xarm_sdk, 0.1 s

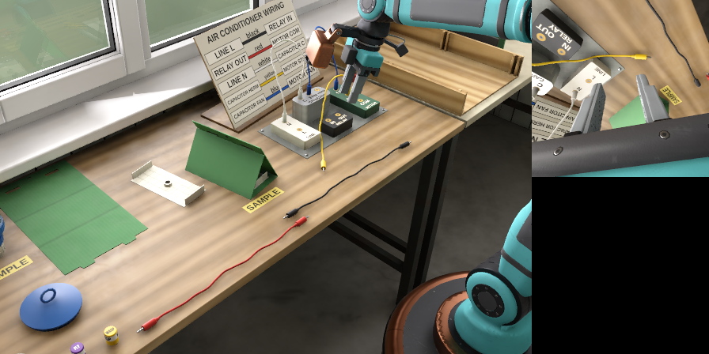R 535 -81 173, 16 21 -97, -78 62 0, 39. Base. Camera -52 1072 885, 47 -65 -60, -81 -58 0
arm.set_servo_cartesian([535.0, -80.6, 173.2, 179.8, 15.1, -128.4])
arm.set_gripper_position(302)
base.move(0.0, 0.0, 0.0)

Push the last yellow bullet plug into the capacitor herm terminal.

arm.set_servo_cartesian([540.2, -51.4, 124.7, 180.0, 21.1, -106.9])
base.move(0.1, -0.1, 0.0)
